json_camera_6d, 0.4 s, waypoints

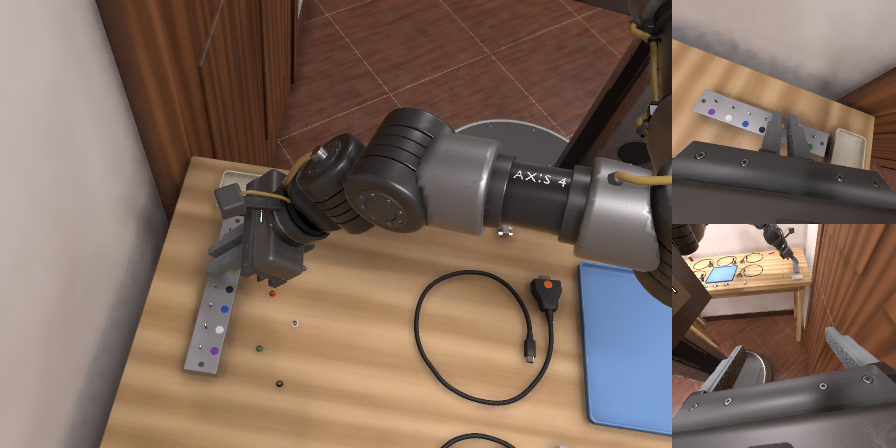R 70 -700 889, -14 99 2, -98 -13 -13, 110. L -133 39 717, -70 37 61, -2 -86 50, 10. Camera 688, 7 -50 -86
{"right": {"position": [0.070, -0.700, 0.889], "rotation": [0.127, 0.039, -0.991, -0.982, -0.133, -0.132], "gripper": 0.110}, "left": {"position": [-0.133, 0.039, 0.717], "rotation": [-0.714, -0.344, -0.610, -0.015, -0.863, 0.505], "gripper": 0.010}}

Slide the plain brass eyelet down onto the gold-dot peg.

{"right": {"position": [0.071, -0.700, 0.889], "rotation": [0.128, 0.039, -0.991, -0.982, -0.133, -0.132], "gripper": 0.110}, "left": {"position": [-0.109, 0.000, 0.674], "rotation": [-0.713, -0.344, -0.610, -0.015, -0.863, 0.505], "gripper": 0.010}}
